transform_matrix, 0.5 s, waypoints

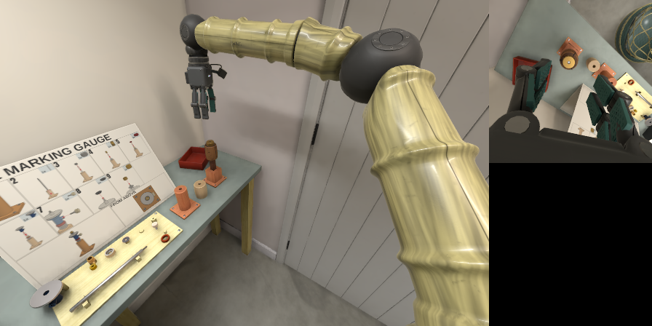R 770 199 332, 1 0 -100, -99 12 -1, 66. Base. Camera 139 6 536, 83 6 -56, 8 -100 0
matrix: -0.118 -0.993 0.006 0.770 -0.993 0.118 0.000 0.199 -0.001 -0.006 -1.000 0.332; gripper: 0.066
base: 0.000 0.000 0.000

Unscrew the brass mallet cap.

matrix: -0.118 -0.993 0.007 0.774 -0.993 0.118 0.000 0.195 0.000 -0.007 -1.000 0.213
base: 0.000 0.000 0.001
